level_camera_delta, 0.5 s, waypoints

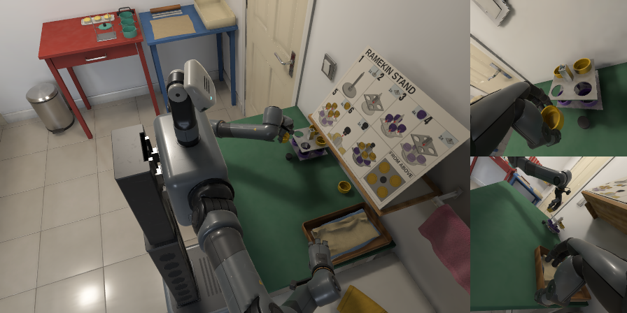R 260 1052 411, 14 96 23, 10 -25 96, 58, tips 17 10 124, 27 84 125, 6 84 124, -16 84 121. L 209 1012 967, 0 100 1, -57 1 -82, 45, tips 17 -16 123, 26 -78 125, 6 -78 125, -15 -72 121. Base. Camera 1148, -1 77 64, 100 1 0

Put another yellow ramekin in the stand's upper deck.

R500500500500500500501t500500500i500500500m500500500r500500500 L553502541501490500485t500495500i500504500m500502500r500500500 B500500500
